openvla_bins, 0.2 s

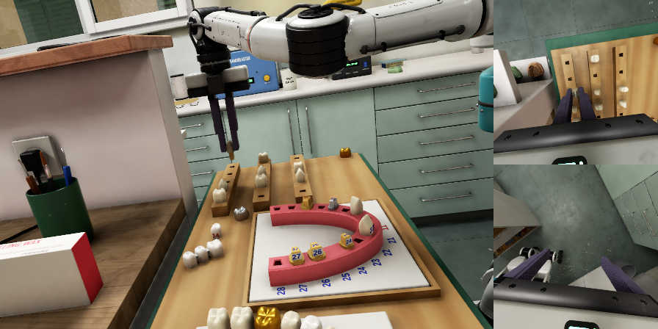R 610 -444 1216, 16 94 31, 72 -33 62, 128. L -38 -43 829, 16 94 31, 99 -13 -11, 16. Base. Camera 322, -16 -94 -31

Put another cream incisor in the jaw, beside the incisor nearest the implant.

128 128 128 128 128 128 255 147 124 92 127 124 126 15 128 128 128
